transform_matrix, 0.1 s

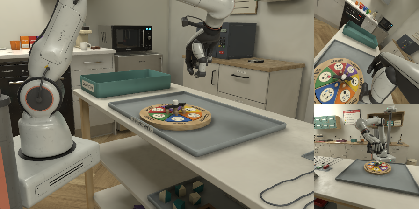R 515 -310 170, 0 1 -100, 75 66 0, 22, tips 24 36 155, 24 97 156, 9 62 105, -14 57 94, -30 56 85. Base. Camera -505 -677 366, 85 44 -28, 46 -89 1
matrix: -0.658 0.753 -0.001 0.515 0.753 0.658 0.006 -0.310 0.005 0.003 -1.000 0.170; gripper: 0.022; thumb: 0.024 0.036 0.155; index: 0.024 0.097 0.156; middle: 0.009 0.062 0.105; ring: -0.014 0.057 0.094; little: -0.030 0.056 0.085
base: 0.000 0.000 0.000

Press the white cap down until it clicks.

done
